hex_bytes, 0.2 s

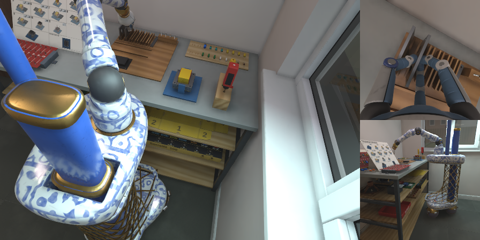R -231 693 1243, 4 81 58, 96 12 -23, 1, tips 0 -14 146, 5 3 146, -5 3 146. Base. Camera 1628, 8 78 62, 99 -10 0

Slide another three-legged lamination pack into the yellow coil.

87A7DB75E800800800CDD800800800800800800800800800800800800
